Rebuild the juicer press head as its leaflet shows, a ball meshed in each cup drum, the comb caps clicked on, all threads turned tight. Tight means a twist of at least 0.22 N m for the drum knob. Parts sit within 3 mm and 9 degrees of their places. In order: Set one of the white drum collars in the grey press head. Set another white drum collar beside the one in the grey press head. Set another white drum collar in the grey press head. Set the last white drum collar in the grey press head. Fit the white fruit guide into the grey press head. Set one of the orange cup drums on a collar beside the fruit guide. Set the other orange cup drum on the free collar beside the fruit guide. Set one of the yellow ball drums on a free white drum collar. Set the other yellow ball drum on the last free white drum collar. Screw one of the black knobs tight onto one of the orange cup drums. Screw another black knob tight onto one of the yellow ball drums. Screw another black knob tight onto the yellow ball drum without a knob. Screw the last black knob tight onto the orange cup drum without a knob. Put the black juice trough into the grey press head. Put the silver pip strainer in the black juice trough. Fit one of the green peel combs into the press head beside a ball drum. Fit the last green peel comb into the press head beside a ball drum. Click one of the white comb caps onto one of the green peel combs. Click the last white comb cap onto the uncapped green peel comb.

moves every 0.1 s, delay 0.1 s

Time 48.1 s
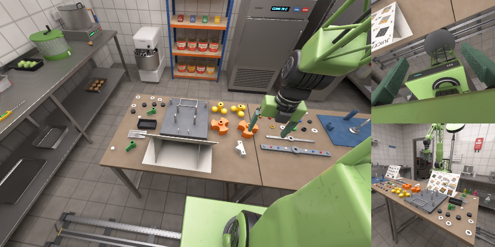C550 R575616340500600500597500475104e556463270

hold
R498501503500497500500
R495503508500492500500
R490506515500484500500
R486508522500477500500
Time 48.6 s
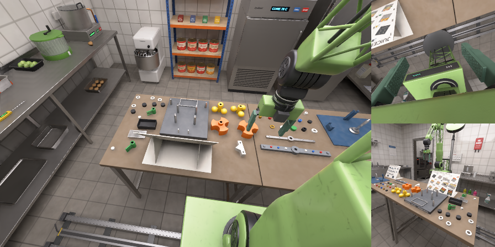C550 R574617342500600500598500483104e556463271

R482511528500471500500
R479512531500467500500
R478512533500465500500
R478512533500464501500
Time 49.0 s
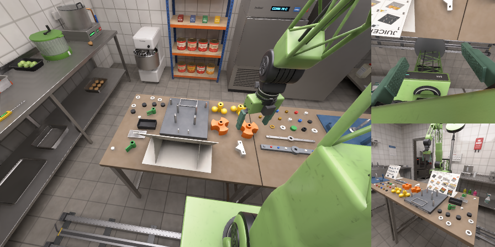C550 R566621354501600499596499527104e557465284

R479513533500464501500
R479513533501465501500
R478512533501465500500
R478512533500465500500
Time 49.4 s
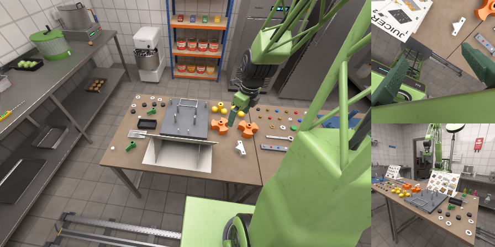C550 R557627369500600500569500572104e555468301

R478513533500465500500
R478513532500465501500
R478512532501465501500
R479513533501465501500
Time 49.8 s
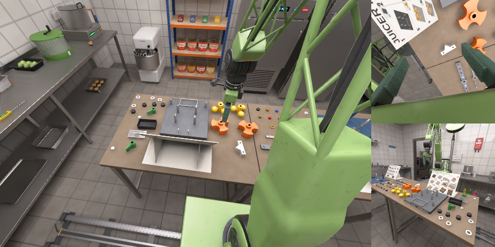C550 R547632383500600499523501597104e551473316

R478513533500464500500
R478513533500464500500
R478512533501465500500
R479512533501465501500
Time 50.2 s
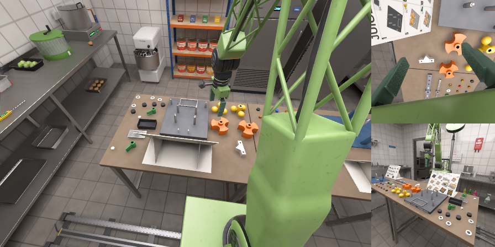C550 R538638397501600499471501596104e546478330

R478512533500465500500
R478513533500465500500
R478513533501465500500
R479512533501465501500
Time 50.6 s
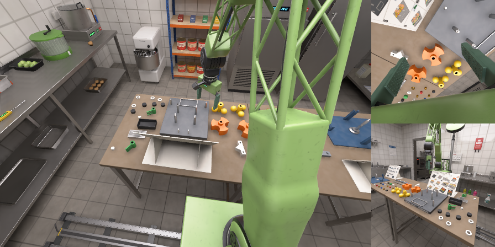C550 R528643411501600500427501568104e540485343

R480512531500466501500
R481511528500470500500
R485508522501476500500
R490506515501483500500
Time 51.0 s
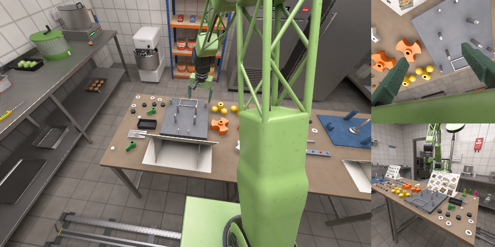C550 R520648424500600500404500527104e534492354

R495503508500491500500
R498501503500497500500
hold
hold
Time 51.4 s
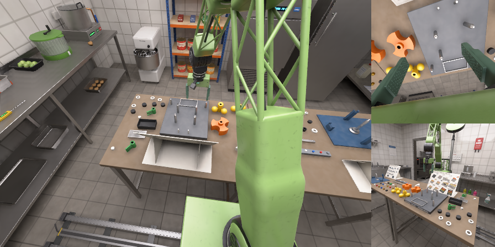C550 R518649427500600500401500515104e533495357

hold
B500502500
B500508500
B500516500
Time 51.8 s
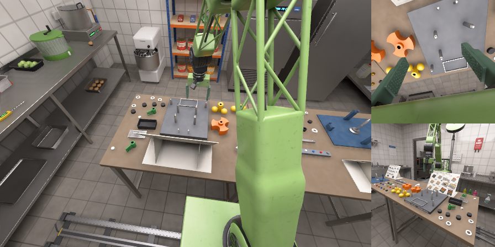C550 R518649427500600500401500516104e532495357

B500525500
B500533500
B500540500
B500547500
